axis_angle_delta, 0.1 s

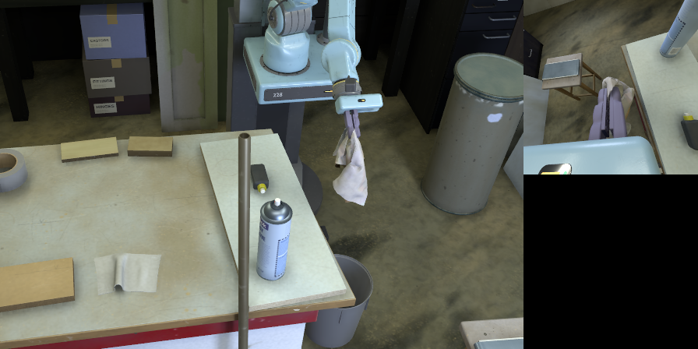R 717 0 1105, 83 -1 -56, 0 -100 1, 2. Base. Camera 1818 -484 2034, -72 18 -67, 19 98 6

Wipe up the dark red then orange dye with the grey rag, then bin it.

position: -0.1 -0.1 0.0; rotation: 0.66 -0.30 0.68 0.1; gripper: 0.0
base: 0.0 0.3 0.0
